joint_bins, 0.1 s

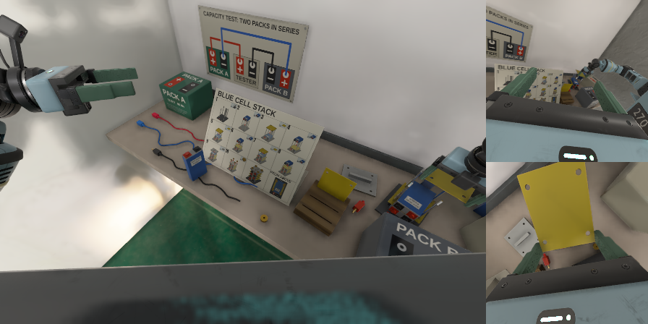R joints 97 87 -102 103 73 -72 -105, 382 -565 175, 15 -19 -97, -81 -58 -1, 98. L joints 43 46 -10 113 -66 58 -23, 455 191 455, 32 -94 -7, -92 -33 23, 110. Torso joints 513. Base. Camera 96 -3 635, 66 -2 -75, -4 -100 0

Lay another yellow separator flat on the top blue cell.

126 125 128 130 128 127 132 216 128 128 128 128 128 128 128 255 128 128 128 128
